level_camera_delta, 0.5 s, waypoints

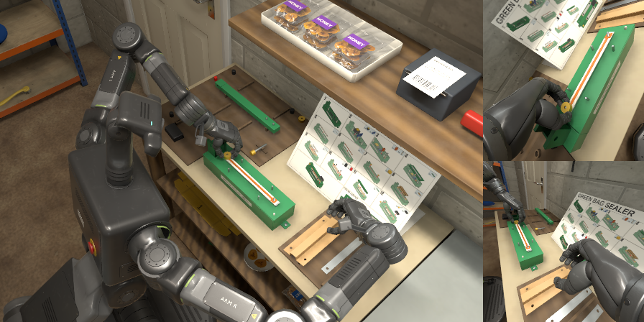R 238 1050 655, -46 86 23, 17 -17 97, 35, tips 15 22 124, 21 72 125, 4 72 125, -12 73 122, -28 74 109. L -50 1114 945, -3 100 0, -99 -3 -16, 16, tips 16 -31 124, 24 -63 126, 6 -62 125, -9 -41 59, -21 -40 54. Base. Camera 2000, 0 77 63, 100 0 0

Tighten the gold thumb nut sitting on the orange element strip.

R500501500500500500501t500500500i500500500m500500500r500500500 L500501501500597500484t500487496i498510497m500505498r499499498l500499497 B500500500
